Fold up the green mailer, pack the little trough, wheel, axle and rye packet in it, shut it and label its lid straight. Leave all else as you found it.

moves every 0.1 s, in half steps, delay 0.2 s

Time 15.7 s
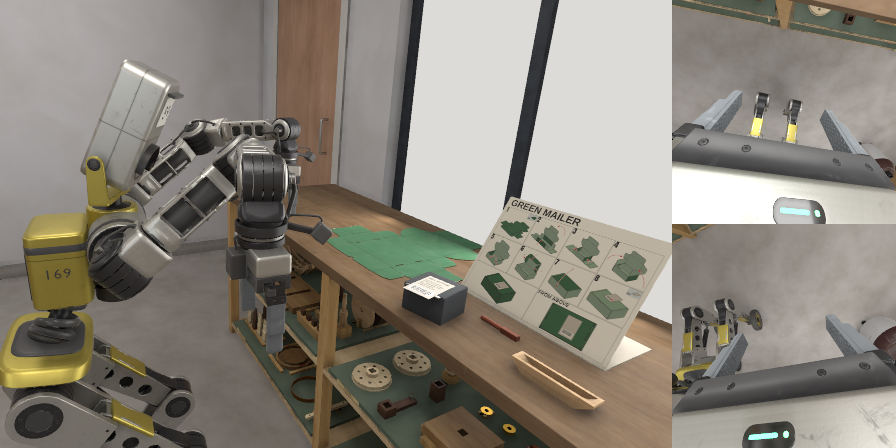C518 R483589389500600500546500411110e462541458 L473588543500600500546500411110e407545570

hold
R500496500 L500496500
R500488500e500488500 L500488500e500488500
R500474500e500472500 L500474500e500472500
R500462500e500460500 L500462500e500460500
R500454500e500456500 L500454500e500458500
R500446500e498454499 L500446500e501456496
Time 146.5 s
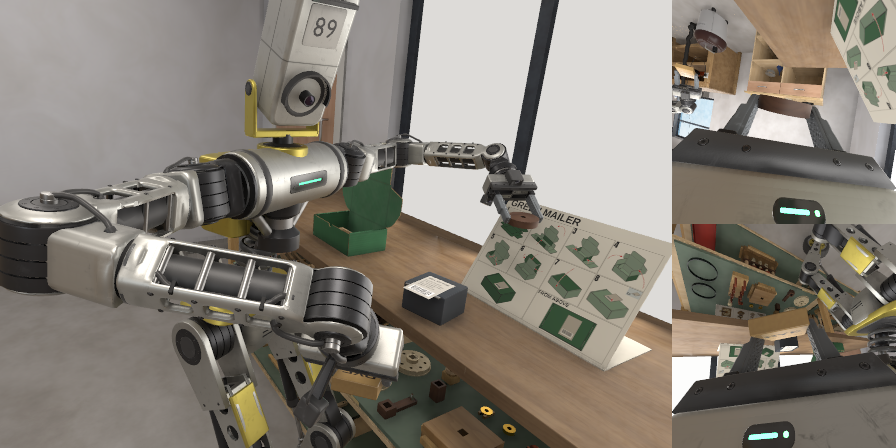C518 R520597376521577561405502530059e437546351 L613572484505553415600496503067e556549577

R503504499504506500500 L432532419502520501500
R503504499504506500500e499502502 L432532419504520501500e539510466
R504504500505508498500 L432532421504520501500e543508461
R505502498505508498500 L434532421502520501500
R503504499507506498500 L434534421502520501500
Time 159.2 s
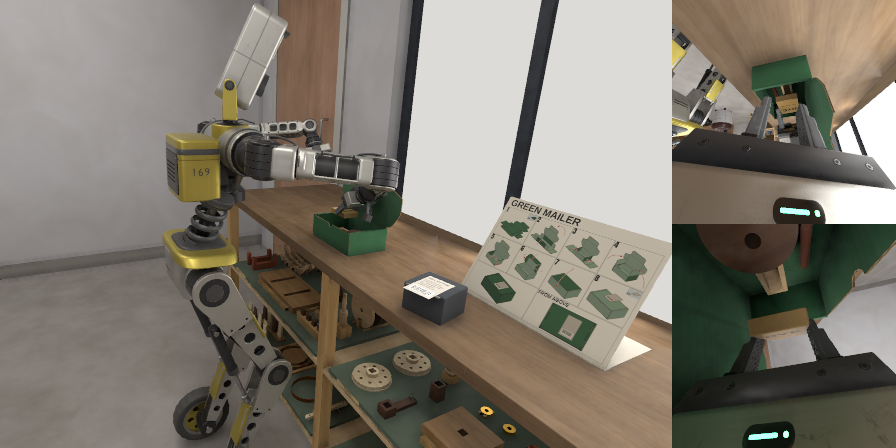C518 R518612631458562566416500446059e537556526 L497590668531582451595476519036e409554687

R500548504
R500522500501502498500
R500508500501502498515
R501502498500500500500
hold
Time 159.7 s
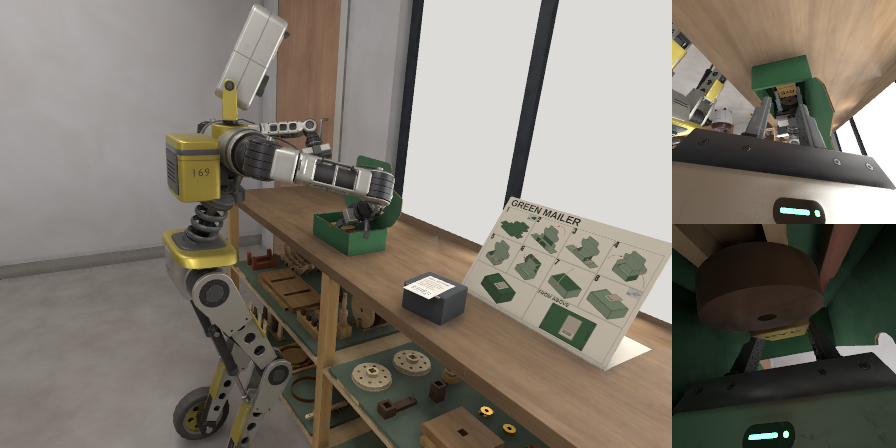C518 R518627632458562567415500447059e535565529 L497590668531582451595476519036e409554687

hold
hold
hold
R500500500
hold
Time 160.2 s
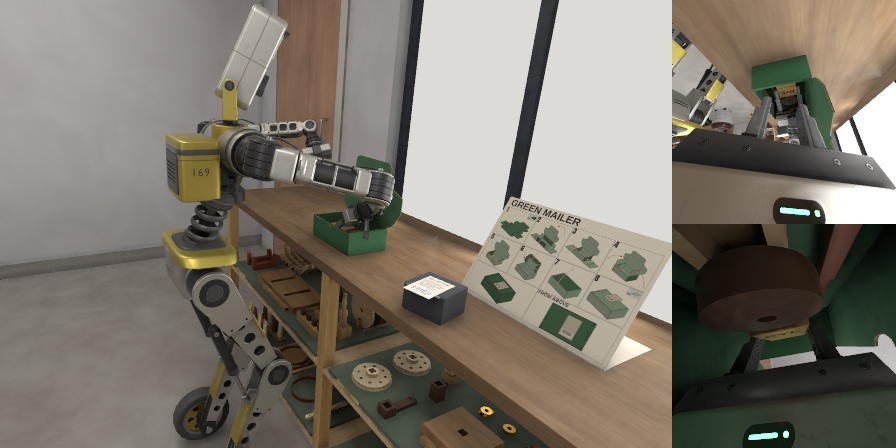C518 R518627632458561567415500447067e535566529 L497590668531582451595476519036e409554687

R499492502
R500454500
R504416495500500500490
R517410472498496493500
R533430446496490488479
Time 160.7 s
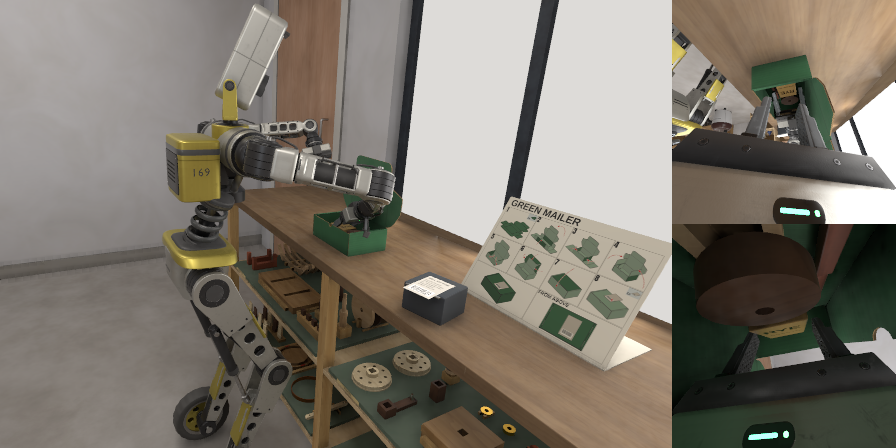C518 R518623632458562567415500447074e535563529 L497590668531582451595476519036e409554687

R547452426497488486500e504458438
R554468415496486483487e501470434
R557476412496484481500e496476437
R557476412496484481487e493478435
R558476411496484481500e490478441 L500500500
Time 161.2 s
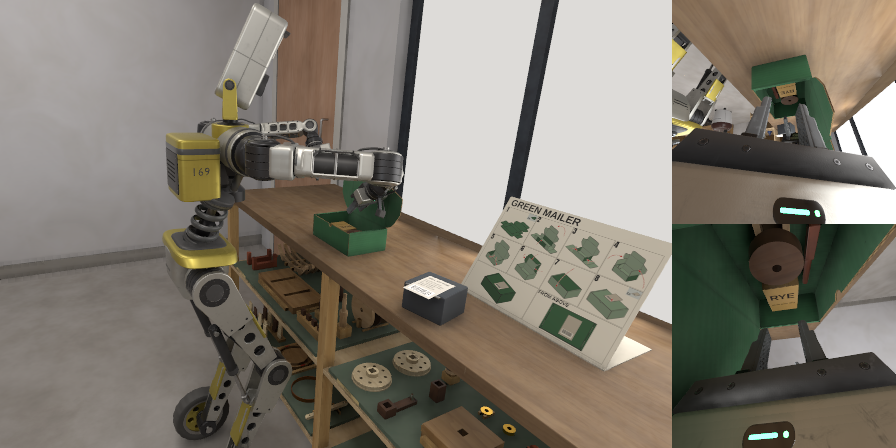C518 R529606615461569561421509439039e537549511 L497590668531582451595476519036e409554687

R558476411494484481487e488484442 Le502494501
R558478411494484481500e486490446
R558476411494486481487e485488449
R558476411494486481500e484486453
R555478416496486483500e483488459
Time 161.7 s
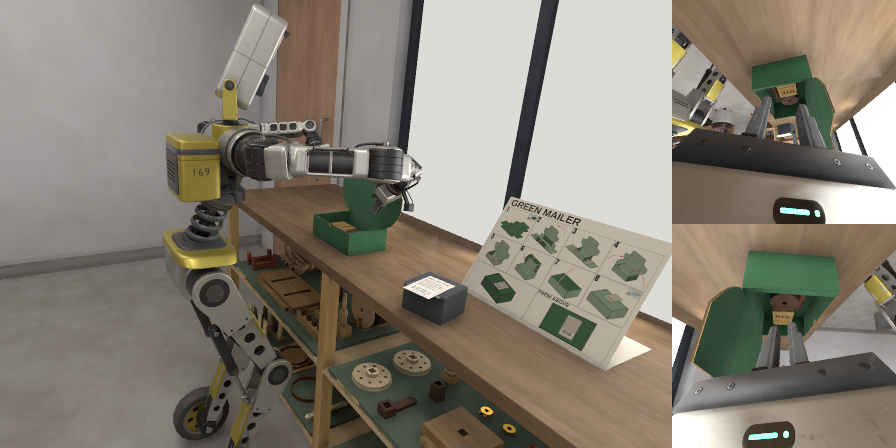C518 R545599591466577553433520428000e534544495 L497590668531582451595476519036e409553687

R534486449497490490500
R511496483
hold
hold
hold
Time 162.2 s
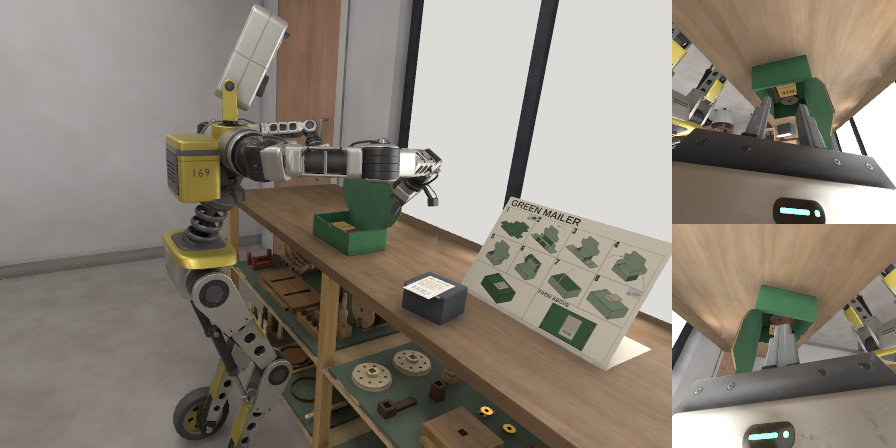C518 R554595577469582549442524423000e531543490 L497590668531582451595476519036e409553687

hold
hold
R499502502
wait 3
R510498508505504508500 L515488501487494501500
R518498513510510519500 L529476502472488500504
